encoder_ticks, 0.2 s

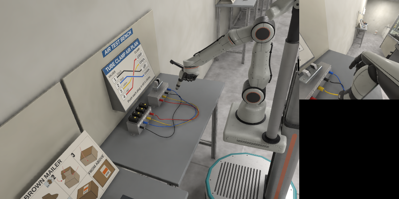R joints -3 -6 134 -72 57 127, 526 -122 162, 42 -2 -91, -5 -100 0, 62, tips 22 9 177, 21 124 178, 9 62 106, -14 57 94, -30 55 84. Torso joints 525. Base. Camera 26 1228 1122, 39 -70 -60, -91 -40 -13
2017,1974,3575,1227,2695,3496,62,22,9,177,21,124,178,9,62,106,-14,57,94,-30,55,84,525,0,0,2048

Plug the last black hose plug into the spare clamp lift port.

2016,1970,3574,1231,2700,3487,62,22,9,177,21,124,178,9,62,106,-14,57,94,-30,55,84,525,0,0,2048
